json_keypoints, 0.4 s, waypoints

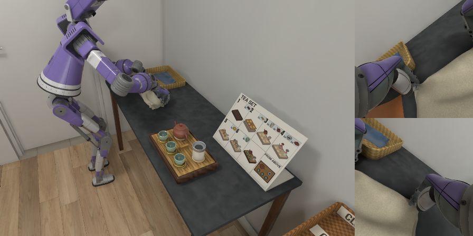R 488 -259 780, 0 0 -100, 100 -1 0, 0, tips 11 50 118, 20 38 121, 3 57 124, -13 47 121. L 489 -62 779, 0 0 -100, -100 0 0, 0, tips 15 -37 123, 22 -48 125, 4 -45 124, -12 -47 122. Base. Camera -65 -1518 1636, 38 72 -59, 89 -45 3
{"right": {"points": [488.8, -258.9, 899.9, 478.5, -259.0, 780.0, 498.5, -259.2, 779.9], "thumb": [10.9, 50.2, 117.7], "index": [19.9, 38.4, 120.7], "middle": [3.4, 57.0, 123.6], "ring": [-12.7, 46.9, 121.4]}, "left": {"points": [488.9, -61.7, 898.9, 479.0, -62.0, 778.8, 499.0, -62.1, 778.9], "thumb": [14.5, -37.5, 122.7], "index": [21.9, -48.3, 125.0], "middle": [3.7, -45.1, 123.9], "ring": [-12.1, -47.1, 121.6]}, "base": [0.0, 0.0, 0.000]}

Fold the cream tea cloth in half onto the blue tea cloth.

{"right": {"points": [488.5, -259.0, 899.9, 453.3, -258.9, 780.1, 522.9, -259.5, 779.8], "thumb": [14.6, 14.6, 124.8], "index": [21.8, 78.3, 126.3], "middle": [3.8, 78.0, 125.5], "ring": [-12.3, 75.2, 122.1]}, "left": {"points": [488.8, -61.7, 898.7, 479.1, -62.0, 778.7, 499.1, -62.0, 778.7], "thumb": [20.4, -73.9, 101.9], "index": [17.1, -22.8, 110.5], "middle": [5.6, -34.7, 117.5]}, "base": [0.1, -0.1, 0.000]}
